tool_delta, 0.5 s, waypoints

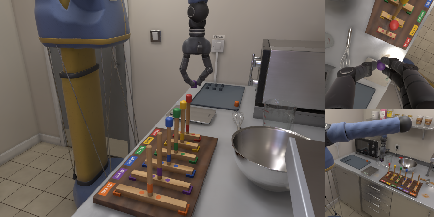R 131 270 961, 1 100 1, -100 1 3, 8, tips 0 -17 175, 15 11 176, -15 16 178. Base. Camera 498, 0 38 93, 100 0 0

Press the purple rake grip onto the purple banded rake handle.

R683561455500501500492t500528486i500480491m500473487 B500500500
